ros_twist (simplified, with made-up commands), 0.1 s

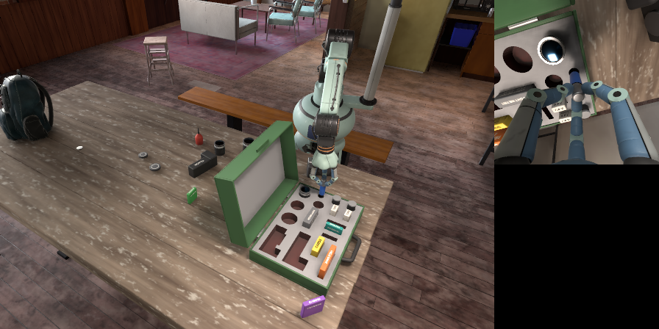R 563 16 125, -4 10 -99, -45 88 11, 14, tips 0 -14 147, 14 8 146, -13 7 146. Base. Camera 1558 -65 921, -78 -17 -60, -23 97 1

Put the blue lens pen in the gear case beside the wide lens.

twist: {linear: {x: 0.000, y: 0.002, z: -0.011}, angular: {x: 0.00, y: 0.00, z: 0.00}}
gripper: {position: 0.000}
thumb: {thumb_x: 0.000, thumb_y: 0.000, thumb_z: 0.000}
index: {index_x: 0.000, index_y: 0.000, index_z: 0.000}
middle: {middle_x: 0.002, middle_y: 0.012, middle_z: 0.004}
cmd_vel: {linear: {x: 0.000, y: 0.000}, angular: {z: 0.00}}
